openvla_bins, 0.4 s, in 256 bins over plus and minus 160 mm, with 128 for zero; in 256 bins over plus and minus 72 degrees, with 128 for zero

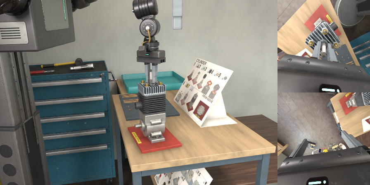R 99 -179 655, 4 96 29, 12 -29 95, 110. L 52 -54 1048, 4 96 29, -79 -15 59, 20. Base. Camera 518, -4 -96 -29

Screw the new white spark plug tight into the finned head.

128 128 128 128 128 128 255 128 128 128 130 178 143 39 128 128 128
